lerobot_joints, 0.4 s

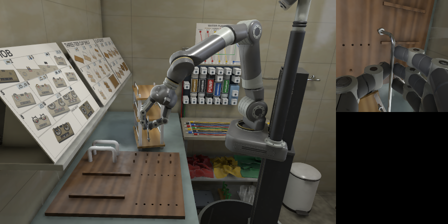R joints -31 9 24 106 -35 49 29, 454 437 283, 40 23 -89, 81 37 46, 0, tips 0 -13 175, 30 10 178, 0 10 178, -30 10 178. Torso joints 693. Camera 68 1226 647, 34 -88 -33, -93 -37 3
{"j1.pos": -30.9, "j2.pos": 8.9, "j3.pos": 24.1, "j4.pos": 106.4, "j5.pos": -34.8, "j6.pos": 48.9, "j7.pos": 29.3, "grip.pos": 0, "thumb_x.pos": 0.0, "thumb_y.pos": -13.5, "thumb_z.pos": 175.1, "index_x.pos": 30.3, "index_y.pos": 10.1, "index_z.pos": 177.5, "middle_x.pos": 0.0, "middle_y.pos": 9.8, "middle_z.pos": 178.3, "ring_x.pos": -30.3, "ring_y.pos": 9.8, "ring_z.pos": 177.9, "t1.pos": 693.1}

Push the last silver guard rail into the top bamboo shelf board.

{"j1.pos": -22.8, "j2.pos": 0.3, "j3.pos": 22.2, "j4.pos": 104.0, "j5.pos": -22.9, "j6.pos": 59.4, "j7.pos": 5.7, "grip.pos": 0, "thumb_x.pos": 0.0, "thumb_y.pos": 5.9, "thumb_z.pos": 164.8, "index_x.pos": 30.3, "index_y.pos": 0.2, "index_z.pos": 173.1, "middle_x.pos": 0.0, "middle_y.pos": -1.9, "middle_z.pos": 173.2, "ring_x.pos": -30.3, "ring_y.pos": -0.8, "ring_z.pos": 173.1, "t1.pos": 693.1}
